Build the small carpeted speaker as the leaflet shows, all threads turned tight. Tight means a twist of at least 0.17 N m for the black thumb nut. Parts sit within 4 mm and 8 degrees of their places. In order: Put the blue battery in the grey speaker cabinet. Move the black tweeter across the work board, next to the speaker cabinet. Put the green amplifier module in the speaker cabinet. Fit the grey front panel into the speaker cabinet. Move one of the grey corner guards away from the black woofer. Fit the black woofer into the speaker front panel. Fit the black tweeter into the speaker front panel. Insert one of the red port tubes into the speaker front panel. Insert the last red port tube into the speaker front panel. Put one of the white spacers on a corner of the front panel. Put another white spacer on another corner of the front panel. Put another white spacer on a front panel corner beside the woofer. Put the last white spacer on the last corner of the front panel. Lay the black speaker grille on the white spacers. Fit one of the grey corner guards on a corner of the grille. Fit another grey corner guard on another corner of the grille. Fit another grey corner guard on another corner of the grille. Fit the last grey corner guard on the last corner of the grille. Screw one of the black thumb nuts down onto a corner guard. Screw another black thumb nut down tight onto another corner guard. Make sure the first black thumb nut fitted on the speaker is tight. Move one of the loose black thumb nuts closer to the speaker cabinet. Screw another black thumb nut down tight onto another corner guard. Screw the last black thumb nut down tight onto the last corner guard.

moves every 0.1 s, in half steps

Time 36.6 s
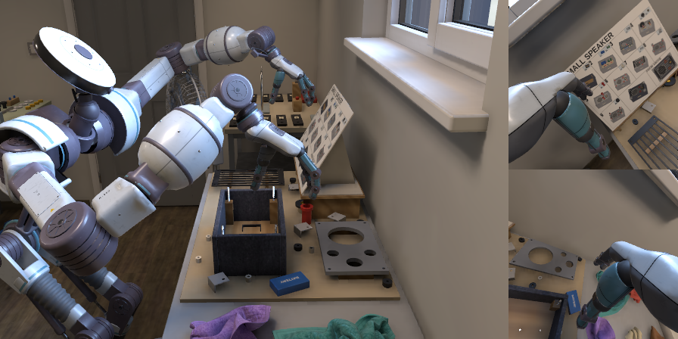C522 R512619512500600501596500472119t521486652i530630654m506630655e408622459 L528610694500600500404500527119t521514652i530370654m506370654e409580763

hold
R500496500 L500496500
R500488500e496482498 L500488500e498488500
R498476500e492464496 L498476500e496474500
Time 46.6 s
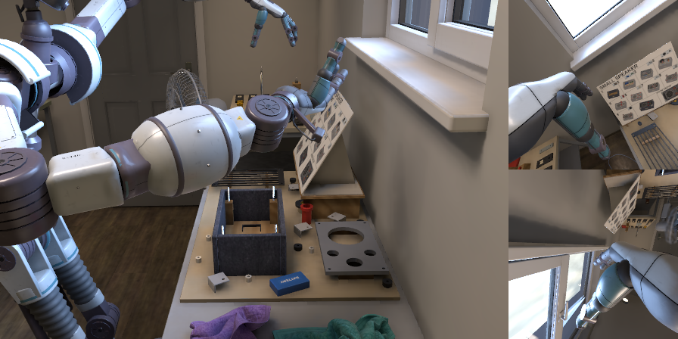C522 R543546506563430533513551585119t521486652i530630654m506630655e406576409 L513556698500600500400500501119t521514652i530370654m506370654e375509725

R533562416544518563500e465504483
R526570420543516560500e467504484
R521576425543516558500e469504484
R513576429541516558500
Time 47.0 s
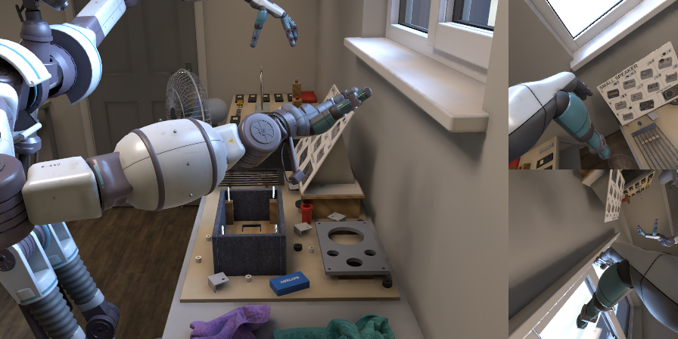C522 R550562488591459505506526596119t521486652i530630654m506630655e399577406 L513556698500600500400500501119t521514652i530370654m506370654e375509725

R506580434541514558500
R498582440540514555500
R491584446540512553500
R482582454538512553500
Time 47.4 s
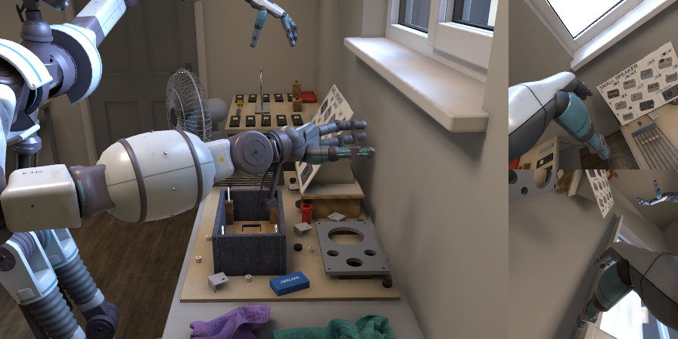C522 R549582475599499490510499599119t521486652i530630654m506630655e393577403 L513556698500600500400500501119t521514652i530370654m506370654e375509725

R477578461538510553500e469494490
R468578469537510550500
R463572476537508548500
R459568482535508548500
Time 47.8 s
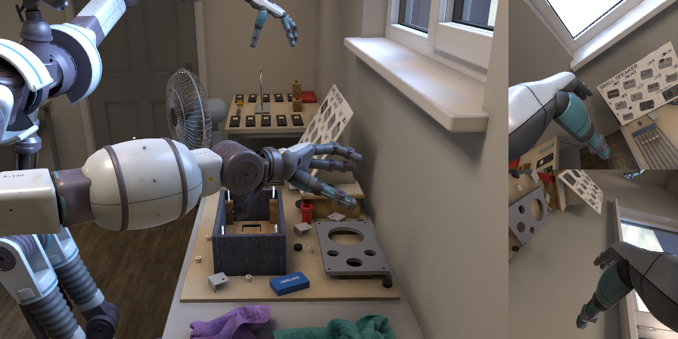C522 R542600469592537489521478595119t521486652i530630654m506630655e387576401 L513556698500600500400500501119t521514652i530370654m506370654e375509725

R458558487534506546500
R456556493534506544500
R453550497533506541500
R452542501530504538500
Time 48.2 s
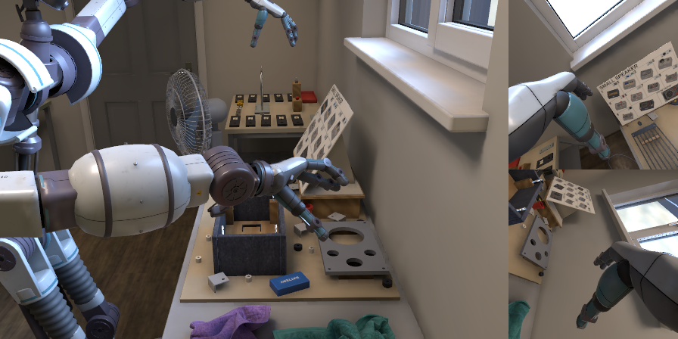C522 R532612468576565498534464587119t521486652i530630654m506630655e382575399 L513556698500600500400500501119t521514652i530370654m506370654e375509725

R454534503528502536500
R456528503529502534500
R457524506527502531500
R459520508523502531500
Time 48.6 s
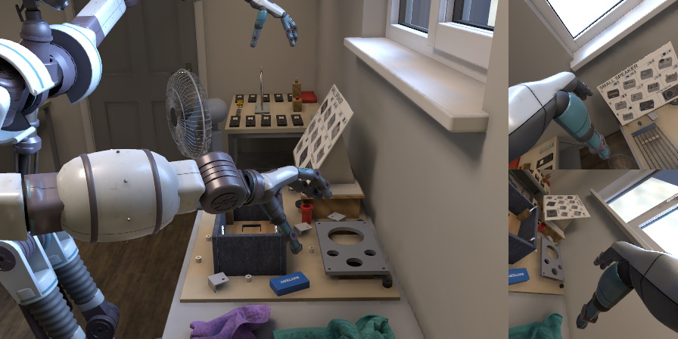C522 R521618470558581512545456578119t521486652i530630654m506630655e377574398 L513556698500600500400500501119t521514652i530370654m506370654e375509725

R463516509522502528500
R465510508521502524500
R468508506519502521500
R471506507518500519500
